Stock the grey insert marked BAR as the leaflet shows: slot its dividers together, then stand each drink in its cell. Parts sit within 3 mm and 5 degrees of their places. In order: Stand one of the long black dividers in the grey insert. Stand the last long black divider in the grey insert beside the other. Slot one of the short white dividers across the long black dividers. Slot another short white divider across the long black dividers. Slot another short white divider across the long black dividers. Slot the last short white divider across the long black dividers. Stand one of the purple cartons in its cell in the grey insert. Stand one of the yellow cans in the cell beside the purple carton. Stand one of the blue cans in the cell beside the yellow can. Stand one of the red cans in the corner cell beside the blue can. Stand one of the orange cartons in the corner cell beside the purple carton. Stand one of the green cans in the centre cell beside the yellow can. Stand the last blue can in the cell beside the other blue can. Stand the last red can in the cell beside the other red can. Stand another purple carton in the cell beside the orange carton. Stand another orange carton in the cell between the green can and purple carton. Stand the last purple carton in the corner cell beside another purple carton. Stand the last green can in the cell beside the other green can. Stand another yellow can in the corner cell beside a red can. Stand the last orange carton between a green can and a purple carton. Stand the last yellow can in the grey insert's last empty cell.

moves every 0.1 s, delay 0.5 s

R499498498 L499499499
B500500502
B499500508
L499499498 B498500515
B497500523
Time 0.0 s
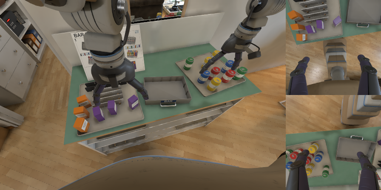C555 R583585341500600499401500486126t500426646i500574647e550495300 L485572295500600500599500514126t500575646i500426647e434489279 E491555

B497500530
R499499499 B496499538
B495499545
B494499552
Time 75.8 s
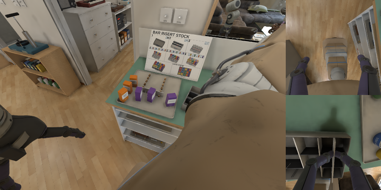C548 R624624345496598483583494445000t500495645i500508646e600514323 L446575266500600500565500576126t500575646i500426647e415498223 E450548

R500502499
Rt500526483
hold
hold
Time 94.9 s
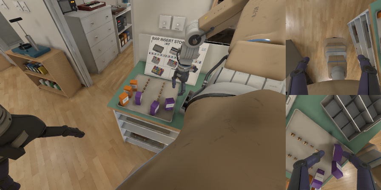C548 R545617358500600500519500402046t500468646i500531646e576505340 L446575267500600500565500576126t500575646i500426647e414499224 E450548

hold
L500499499
hold
hold
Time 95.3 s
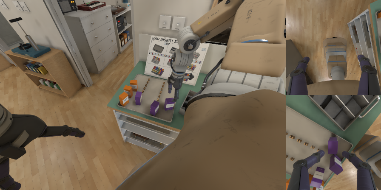C548 R542619354500600500512500401047t500468646i500531646e576507341 L446575267500600500565500576126t500575646i500426647e414499224 E450548

hold
R500506499500499500500
R501515500
R501519501501499500500
R501518500
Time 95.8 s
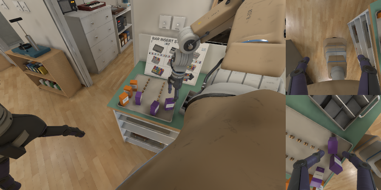C548 R542619354500600500512500401047t500468646i500531646e576507341 L446575267500600500565500576126t500575646i500426647e414499224 E450548

R501513499
R500508498t500506500i500494500
R500503498t500512500i500488500
Rt500506500i500495500
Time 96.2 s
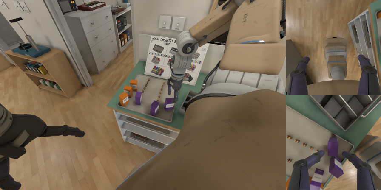C548 R542625355500600500513500401047t500468646i500531646e575512344 L446575267500600500565500576126t500575646i500426647e415499224 E450548

Rt500504499i500494499
Rt500506498i500490497
Rt500508497i500488496
R500497499
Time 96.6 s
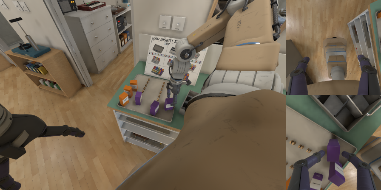C548 R542630355500600500513500401036t500474646i500527647e575516345 L446575267500600500565500576126t500575646i500426647e414499224 E450548

R500489499t500509497i500488496
R501479499t500509498
R504464503500497499500
R509451510500493499500
R523450526500485500500
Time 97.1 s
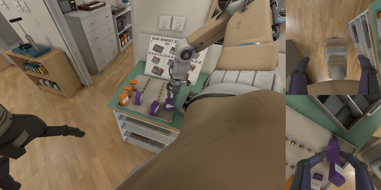C548 R542630355500600500513500401029t500477645i500523646e576516345 L446575267500600500565500576126t500575646i500426647e414499224 E450548

R538455541499476500500e503471478
R549467540499469500500e500481485
R554477533500465499500e500489491
R550489516501465499500e502495494
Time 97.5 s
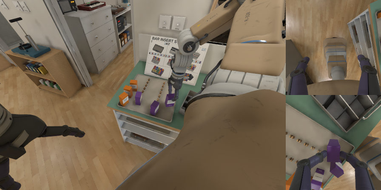C548 R544616357500600501518501402029t500477646i500523646e577504339 L446575267500600500565500576126t500575646i500426647e414499224 E450548

R542497501501468499500
R528503494501476500500
R516507494501486500500
R506505497500494499500
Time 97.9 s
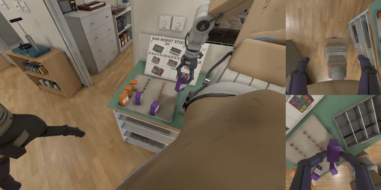C548 R563601374499600499558500418029t500477646i500523646e578495331 L446575267500600500565500576126t500575646i500426647e414500224 E450548

hold
hold
hold
B499500500
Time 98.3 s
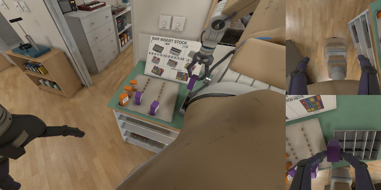C548 R576603374499600500583501444029t500477646i500523646e581495329 L446575267500600500565500576126t500575646i500426647e414500224 E450548

R501498498 B493498500
B480495500
L503498497 B467492500
B456490499
